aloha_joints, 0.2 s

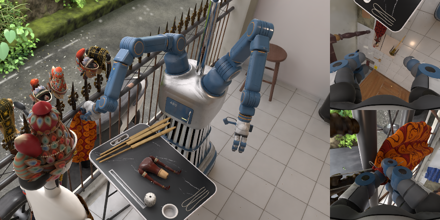R joints 5 64 -1 72 -76 67 -47, 591 -352 826, 3 -71 -70, 2 70 -71, 0, tips 0 -4 114, 21 2 116, -19 5 118. L joints -17 10 -50 120 -9 19 -6, 417 420 977, 40 14 -91, -85 -32 -42, 71, tips 0 48 116, 15 -46 118, -15 -46 118. Torso joints 136. Camera 1500 564 2086, -65 -32 -68, -53 84 11
[-0.298, 0.173, -0.875, 2.092, -0.160, 0.329, -0.107, 0.62, 0.000, 0.048, 0.116, 0.015, -0.046, 0.118, -0.015, -0.046, 0.118, 0.085, 1.109, -0.013, 1.252, -1.332, 1.176, -0.819, 0.00, 0.000, -0.004, 0.114, 0.021, 0.002, 0.116, -0.019, 0.005, 0.118, 0.136]

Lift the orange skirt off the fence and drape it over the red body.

[-0.297, 0.174, -0.874, 2.091, -0.159, 0.329, -0.107, 0.63, 0.000, 0.048, 0.116, 0.015, -0.047, 0.118, -0.015, -0.046, 0.118, 0.085, 1.109, -0.013, 1.252, -1.331, 1.176, -0.819, 0.00, 0.000, 0.013, 0.099, 0.016, -0.010, 0.108, -0.015, -0.009, 0.108, 0.136]
